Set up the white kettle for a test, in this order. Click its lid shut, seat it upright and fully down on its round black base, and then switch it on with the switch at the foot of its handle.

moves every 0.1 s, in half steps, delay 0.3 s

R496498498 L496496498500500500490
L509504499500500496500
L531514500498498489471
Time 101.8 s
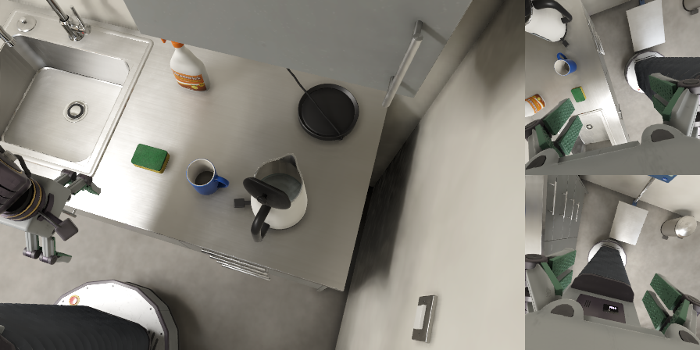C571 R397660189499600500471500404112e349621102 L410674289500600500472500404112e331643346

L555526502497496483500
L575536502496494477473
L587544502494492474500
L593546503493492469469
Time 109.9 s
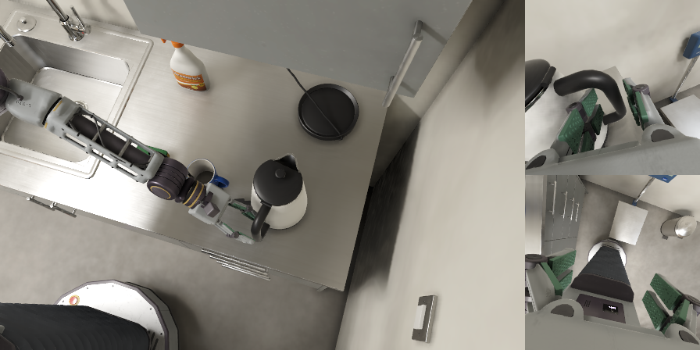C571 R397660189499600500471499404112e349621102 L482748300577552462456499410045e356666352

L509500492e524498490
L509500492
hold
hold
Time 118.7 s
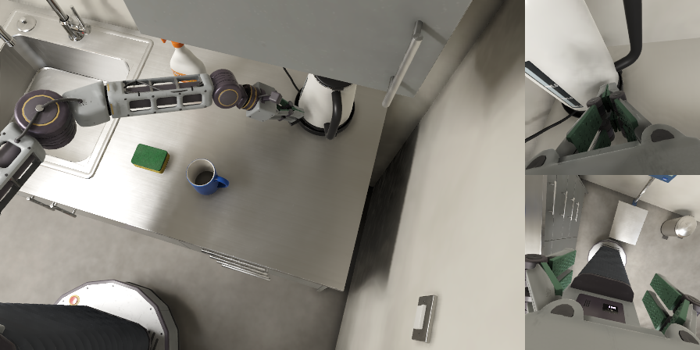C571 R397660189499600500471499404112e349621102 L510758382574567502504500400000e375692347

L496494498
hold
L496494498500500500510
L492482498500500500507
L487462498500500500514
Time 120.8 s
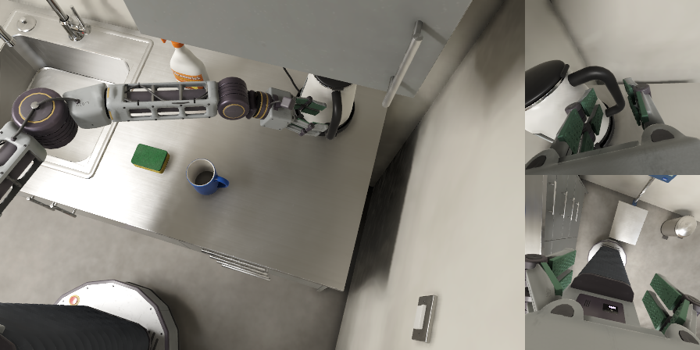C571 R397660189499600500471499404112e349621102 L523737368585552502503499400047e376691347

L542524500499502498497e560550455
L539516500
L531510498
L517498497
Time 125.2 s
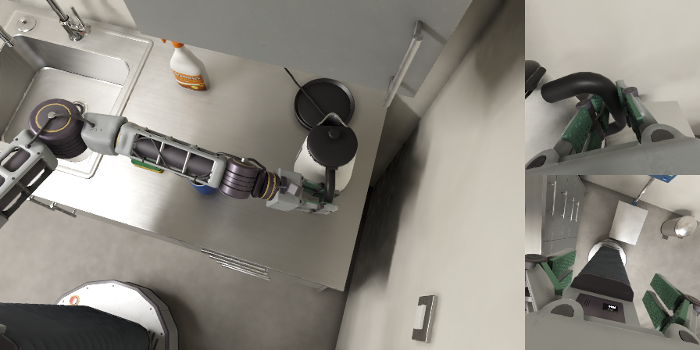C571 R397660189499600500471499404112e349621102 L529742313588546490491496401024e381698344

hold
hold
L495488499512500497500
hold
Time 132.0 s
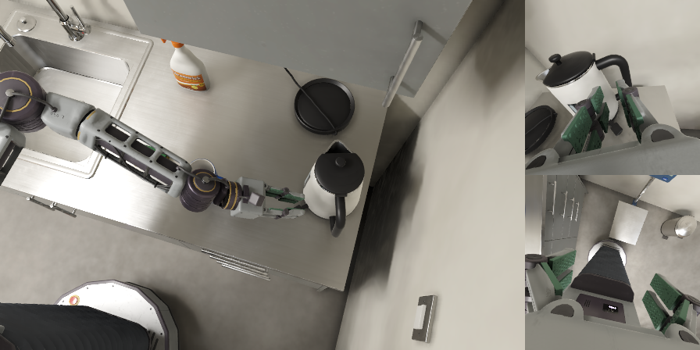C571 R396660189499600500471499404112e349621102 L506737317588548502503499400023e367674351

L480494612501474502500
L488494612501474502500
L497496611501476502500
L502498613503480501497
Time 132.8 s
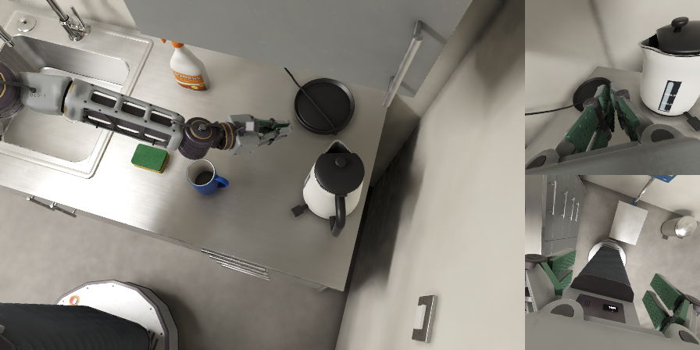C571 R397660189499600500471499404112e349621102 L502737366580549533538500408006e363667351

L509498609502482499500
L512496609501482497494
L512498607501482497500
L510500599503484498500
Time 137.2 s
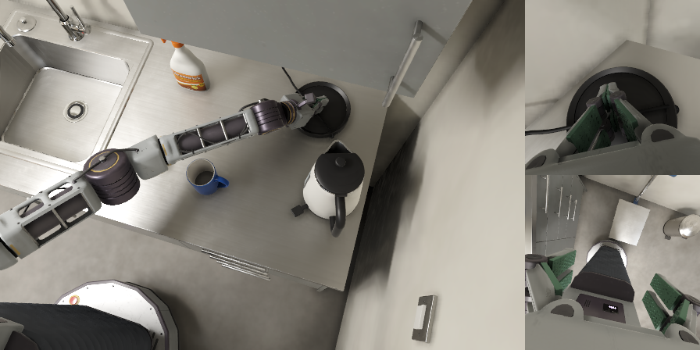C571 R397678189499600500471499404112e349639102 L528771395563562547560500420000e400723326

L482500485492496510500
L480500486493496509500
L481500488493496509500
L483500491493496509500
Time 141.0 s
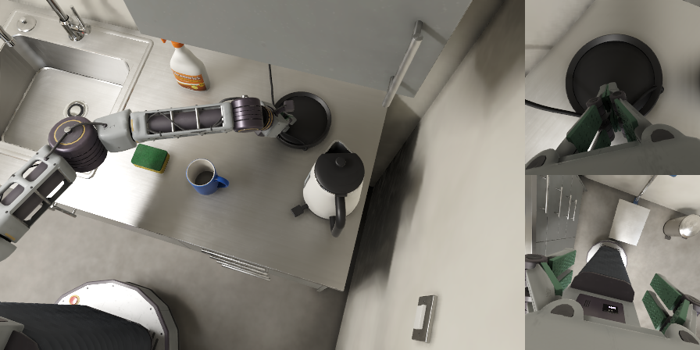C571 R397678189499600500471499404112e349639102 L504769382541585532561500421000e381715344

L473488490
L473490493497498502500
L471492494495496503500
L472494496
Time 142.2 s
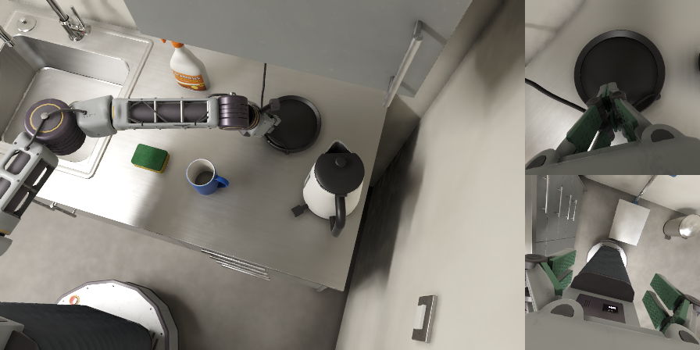C571 R397678189499600500471499404112e349639102 L494767380536588531565500424000e373704349

L510496501502504496500
L523498503505508492500
L529498506507510489500
L531496509508512486500
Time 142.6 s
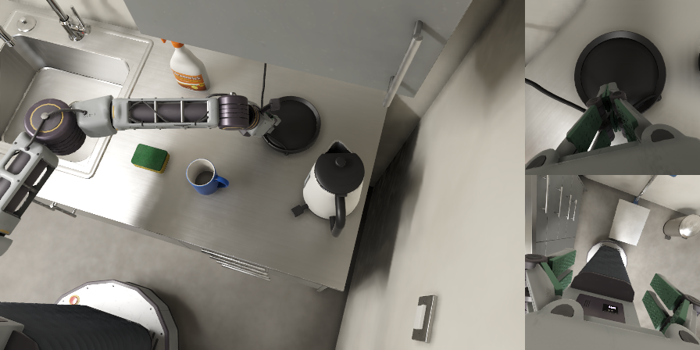C571 R397678189499600500471499404112e349639102 L495767380537588531564500423000e374705348

L531496509508512486500
L530498508509512488500
R496498498 L529498506509512488500
L526500505507510489500
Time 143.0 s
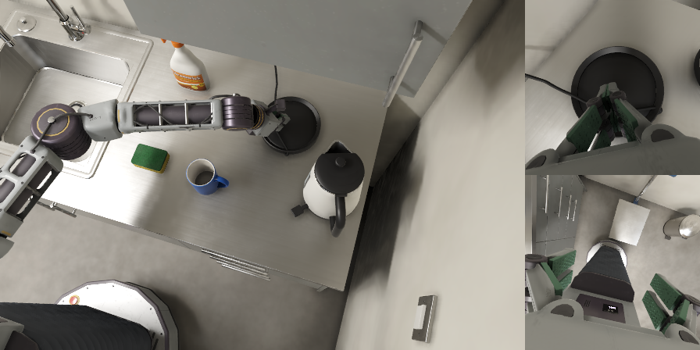C571 R397678189499600500471499404112e349639102 L502767381546583531557499418000e376709347

L521504508507508489500
L516508507506506490500
L508512505505502492500
L504508502
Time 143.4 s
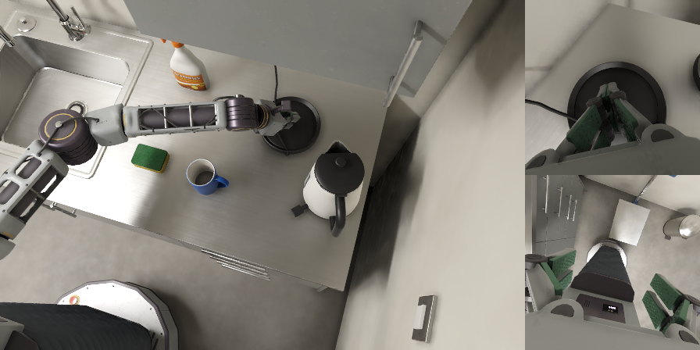C571 R397678189499600500471499404112e349639102 L509769383555577532550500413000e378713346

L509504507502498496500e518516487
L517500513505494492500
L525500518507492491500
L527500519507492491500
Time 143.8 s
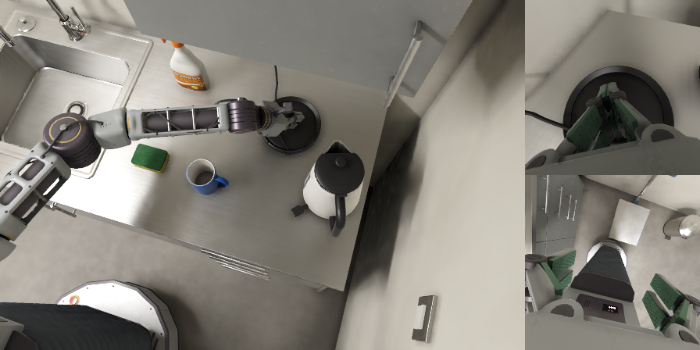C571 R396678188499600500471499404112e349639102 L511771385559574533550500413000e379715345

L528500520504492491500
L527500521506492490500
L526500520507492491500
L522500517507492491500
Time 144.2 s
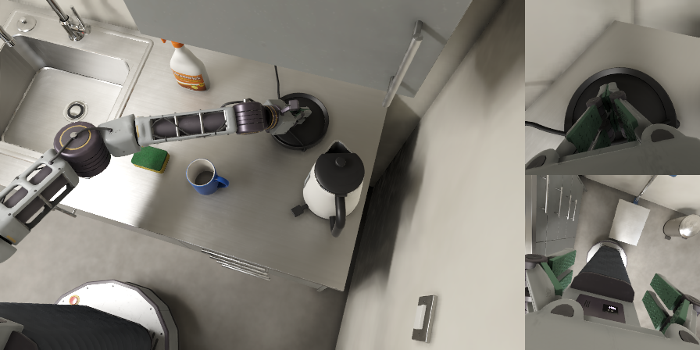C571 R397678188499600500471499404112e349639102 L518771389561569539554500416000e385720340

L521500516508492490500
L521500516508492490500
L523500514507492491500
L521500516507492491500
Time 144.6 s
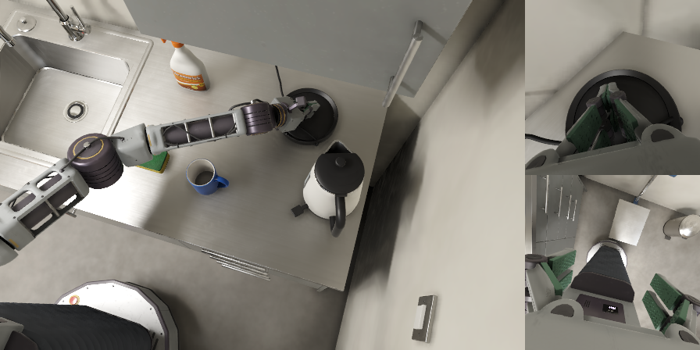C571 R397678189499600500471499404112e349639102 L524771393563562546559500419000e392724334

L519500517507492491500
L517500513505492492500
L508500505504496495500
hold
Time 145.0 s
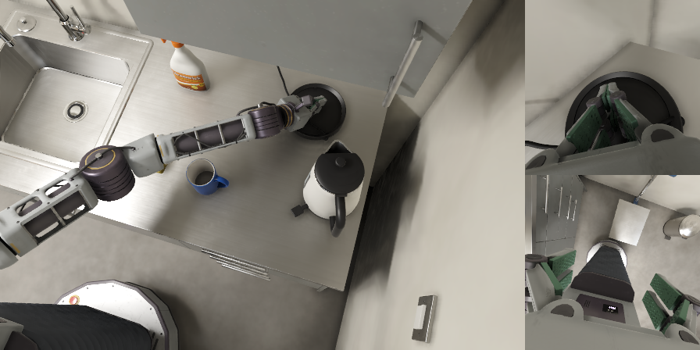C571 R397678188499600500471499404112e349639102 L529770397565555553563500423000e400725326

hold
L491500501498502501500
L488500500498506501500
L485500502498508501500
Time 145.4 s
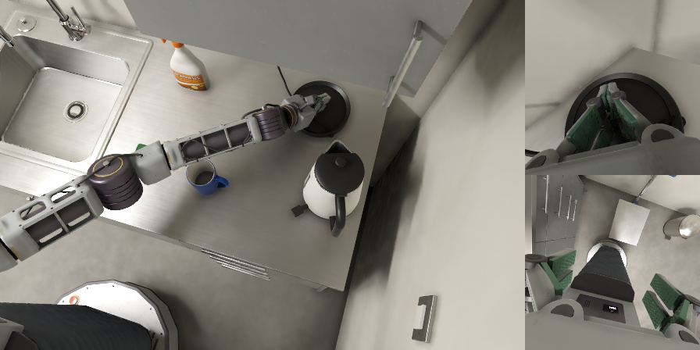C571 R397678188499600500471499404112e349639102 L531770398565553555564500424000e403724323

L482500501498508501500
L482500501499506503500
L484498500499506503500
L487494501498506501500
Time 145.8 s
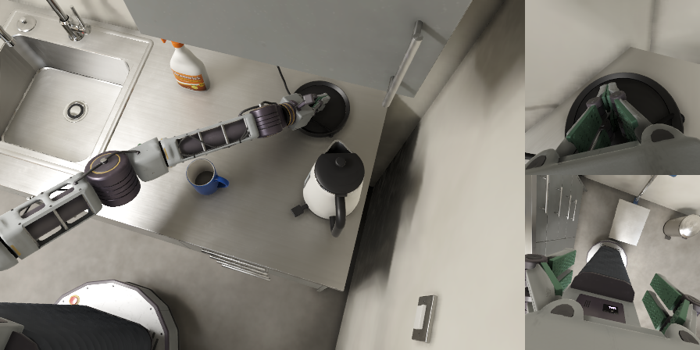C571 R397678188499600500471499404112e349639102 L530770398568553551560499420000e400725326

L488486500500506500500
L489466497500506500500
L487446494500504500500
L481428488502506499500
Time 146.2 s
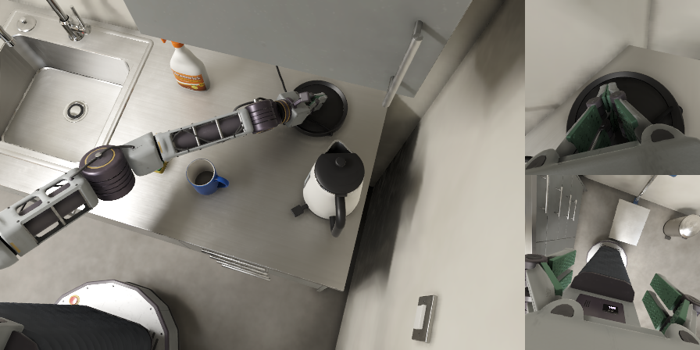C571 R397678189499600500471499404112e349639102 L528770399569554547557500418000e396725330

L477420481501510497510
L472428465501512497507
L470440450501512497500
L468456435500514500507
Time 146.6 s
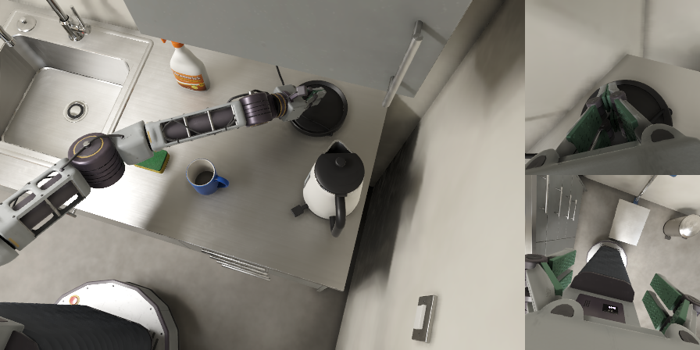C571 R397678188499600500471499404112e349639101 L525757397572554544553500415000e388720338

L464466419500514500500
L459474408500516500511
L457476400500518500500
L455478397500518500507e461422512
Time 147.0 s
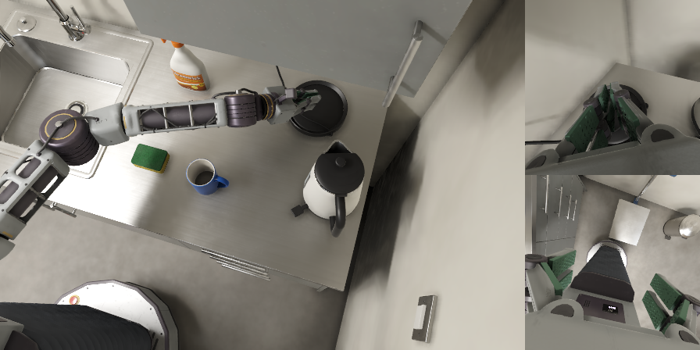C571 R397678189499600500471499404112e349639102 L519748384576552538545500410011e375708348

L454478395500518500500e466436506
L455476394497518499507e469444502
L460478394498518501500e478456499
L468480391500518500506
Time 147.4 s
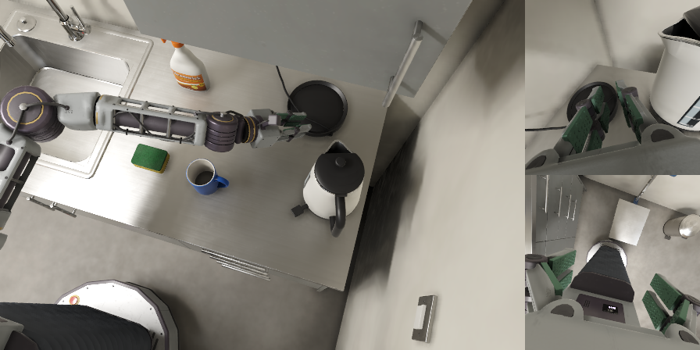C571 R397678188499600500471499404112e349639102 L510743362581552528533501405024e366688351

L481482390499518498500
L496484388497518499505
L515486389498516501500
L526490391500516500504
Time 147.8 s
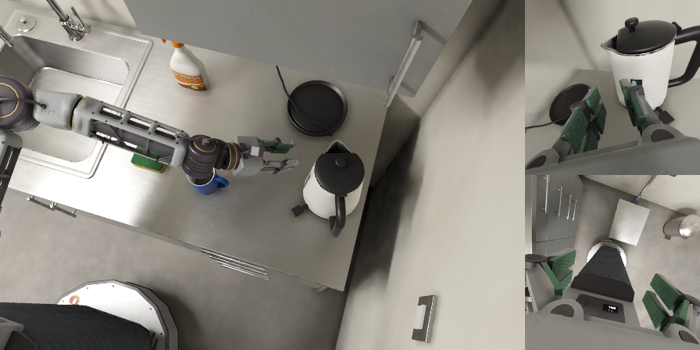C571 R397678189499600500471499404112e349639102 L504740339584551518520500402036e361681351

L532494397499516498500
L534496405499514498503
L539500421499512498500
L544506437499510498500
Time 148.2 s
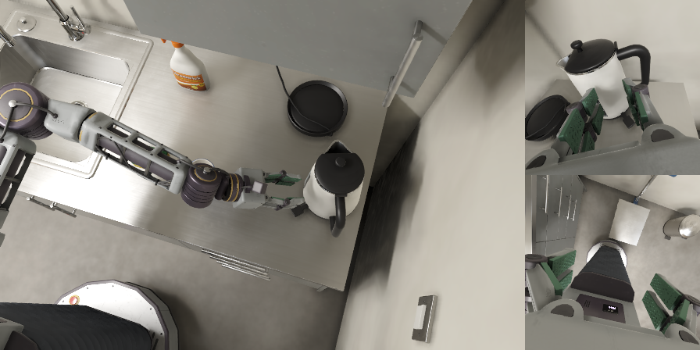C571 R397678188499600500471499404112e349639102 L510738316585552507509499400044e368693350

L541510459499506498500
L535516481
L523510496
hold
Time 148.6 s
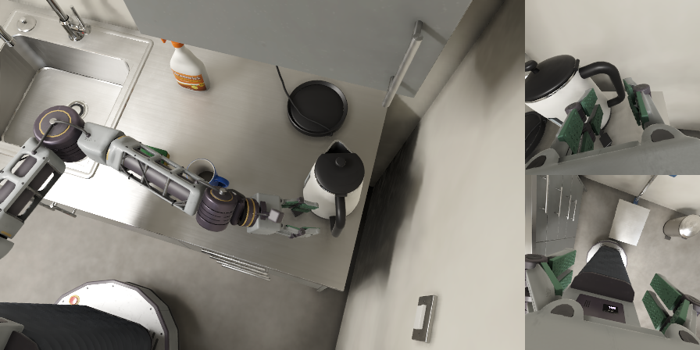C571 R397678189499600500471499404112e349639102 L519741302586552501502499400047e379713345

L497496499
hold
hold
hold
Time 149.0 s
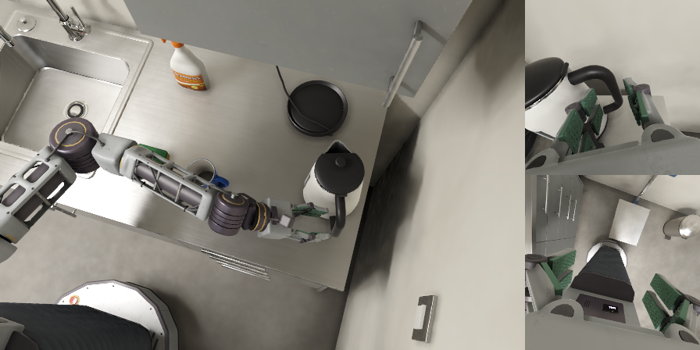C571 R397678189499600500471499404112e349639102 L523742302586551501502498400047e381717343

hold
L498496501
L498496501
hold
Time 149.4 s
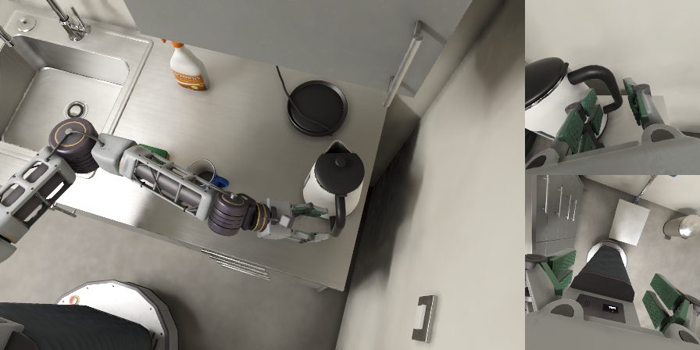C571 R397678188499600500471499404112e349639102 L523743301586551501502498400047e381717343

hold
L515506498
L534516498
L545524497
L547524497500500500497
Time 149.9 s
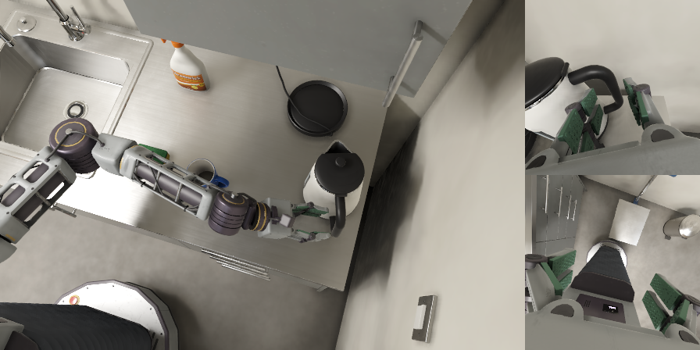C571 R397678189499600500471499404112e349639102 L523743302586551501502499400047e382719342

L540516497
L531506498
L515498498
L502496499
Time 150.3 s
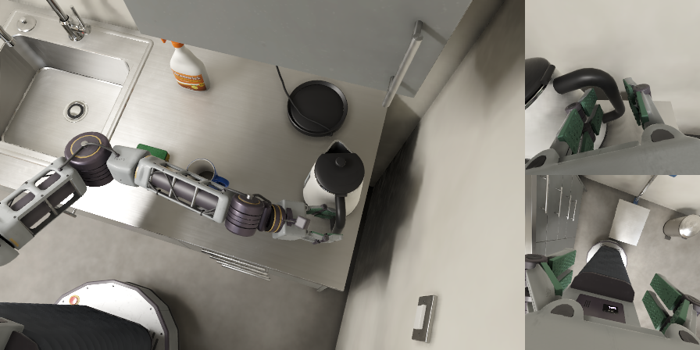C571 R397678189499600500471499404112e349639102 L534749301585552500501498400044e390727334

hold
L497494502500500500460
L497496499500500500460
L497496499502500499460
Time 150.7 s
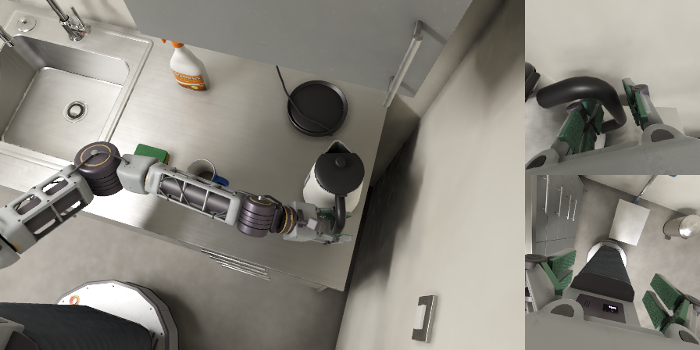C571 R397678188499600500471499404112e349639102 L537750301586552500501498400044e392728332

L496496498500500500472
hold
L496494500504500500500
hold
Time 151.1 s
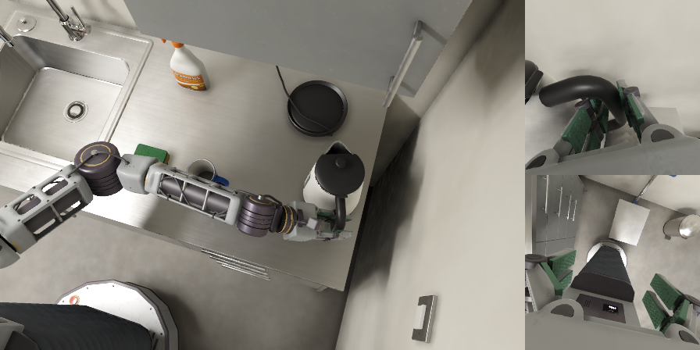C571 R397678188499600500471499404112e349639102 L537750301586552500501497400025e392728332

L497494499
hold
L497490499
L497476499
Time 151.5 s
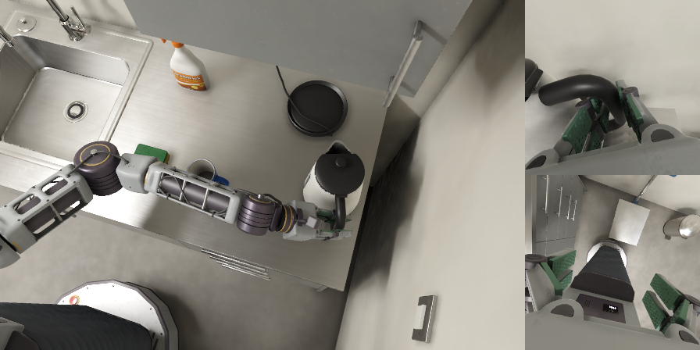C571 R397678189499600500471499404112e349639102 L537750301586551499501495400024e391728333

L496456500
L495434503
L492424510
L486428527514502496500
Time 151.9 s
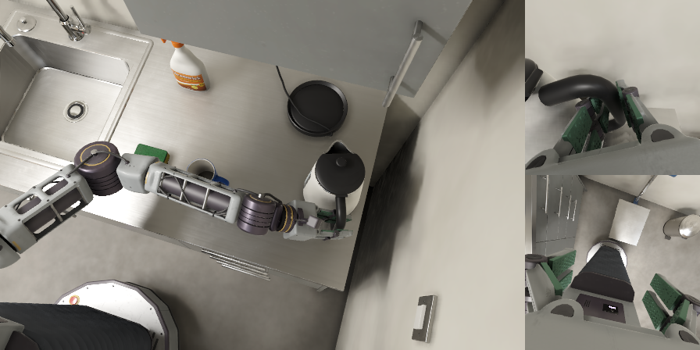C571 R397678189499600500471499404112e349639102 L537749301585553498501494400024e392728333

L486444550514504496500
L487468573512506497500
L488488582511506498500
L487492584512506497500
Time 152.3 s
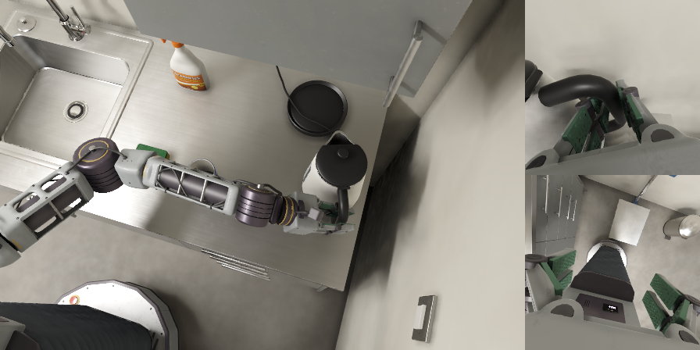C571 R397678188499600500471499404112e349639101 L537737306586552498500495400024e390723335

L486490583515506498500
L484488582515506498500e485480514
L484488582517504497500e490484511
L484490582515504498500e499490505
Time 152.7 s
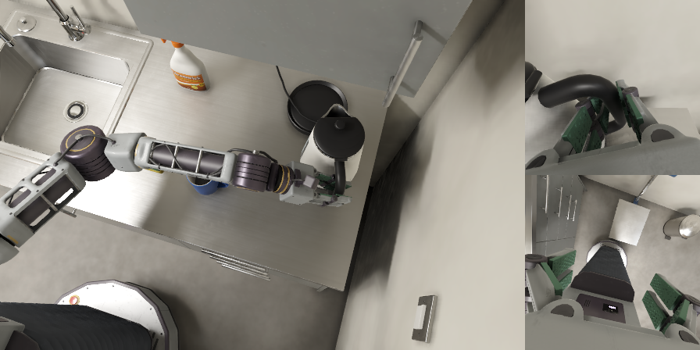C571 R397678189499600499471499404112e349639102 L535736323586551494495496400024e385718341

L484492582515506498500e501498502
L486492585515506498500e508502498
L486492585517504497500e511506496
L484490582514504496500e515510491
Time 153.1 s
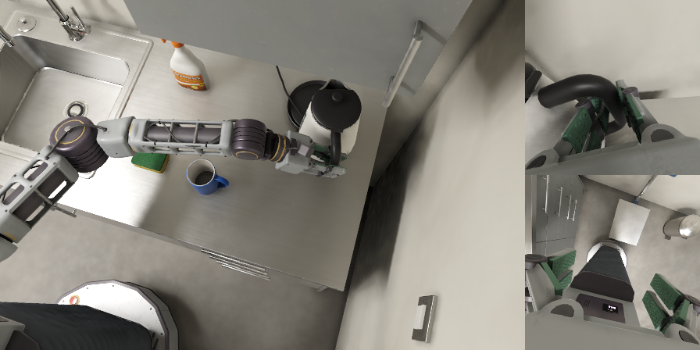C571 R397678189499600500471499404112e349639101 L533736341586551491491498400024e382715343

L484490582512504497500e524512486
L483494573512504497500e527510484
Re506506510 L485502560514504496500e527510484
L486510536516502495500e516508493
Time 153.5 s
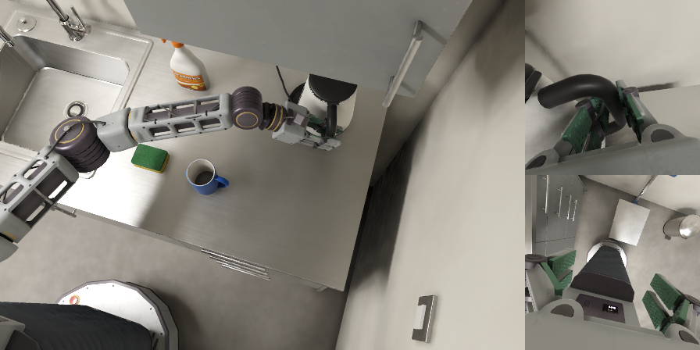C571 R397678189499600500471499404112e349638101 L531737360586550489487501401024e384716342

Re504506511 L487518513518500494500e503512498
L491506496e501506502
Re506506510 L491496496e506502499
Le511496498
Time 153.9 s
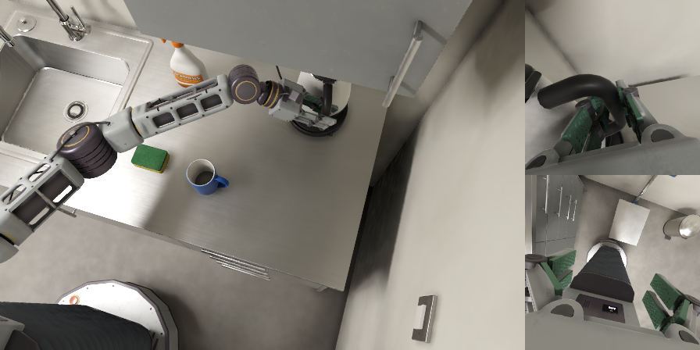C571 R397678189499600499471499404112e349638101 L530741371586549488484504401024e385718340

Re510506508 Le510502494
Le510500497
L492492498513502499500e511502498
Le509500499
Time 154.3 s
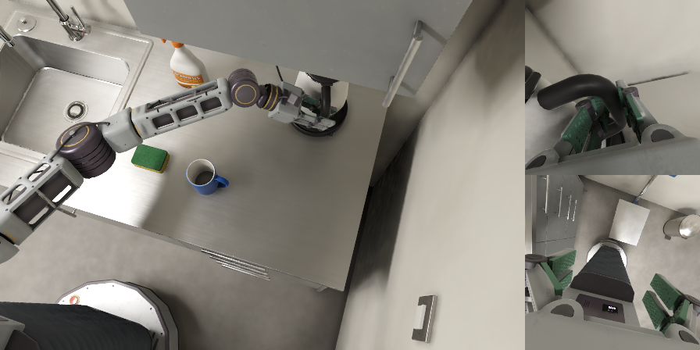C571 R397678189499600500471499404112e349638101 L530742371587548489484505401024e385719340

L492486498511500498500
hold
hold
hold
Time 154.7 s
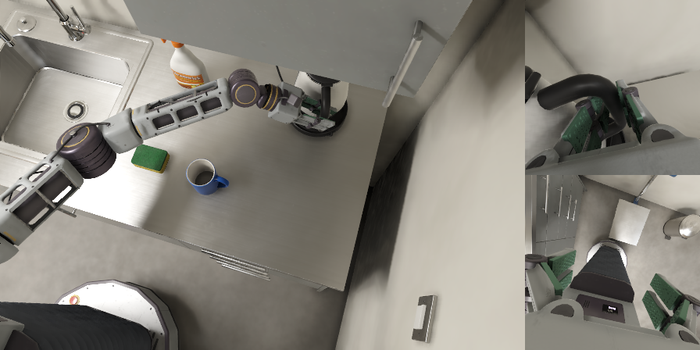C571 R397678189499600500471499404112e349639101 L530743371587549488483506402024e385719340

hold
L492488498
L491486496
hold
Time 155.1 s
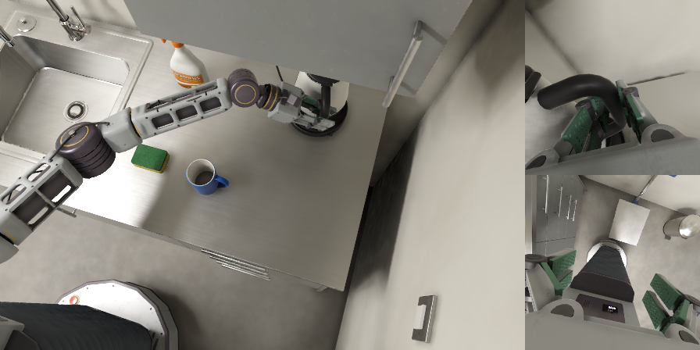C571 R397678189499600500471499404112e349639101 L529742371587548488484506401024e385719341

L491486496
hold
hold
L498490504509504495500
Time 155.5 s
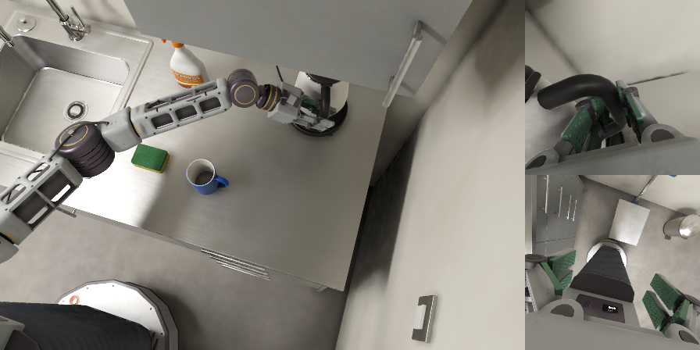C571 R397678189499600500471499404112e349639101 L529742371587548488484506401024e384718341

L501496509507506491500
L501500509507506491500
L500498507507506491500
L497492502
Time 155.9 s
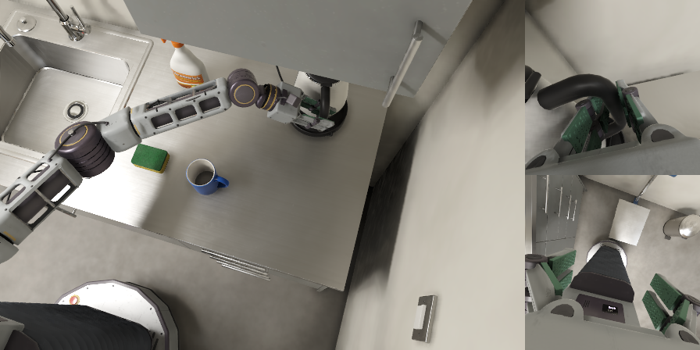C571 R397678189499600500471499404112e349639101 L530742372587547486482505402024e386720339

hold
hold
hold
hold
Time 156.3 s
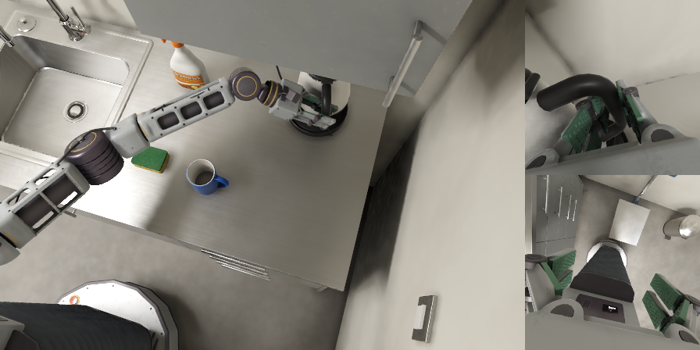C571 R397678189499600499471499404112e349639101 L531744373589543482479503402024e389722337

hold
L496490498
L501490497
L504488495
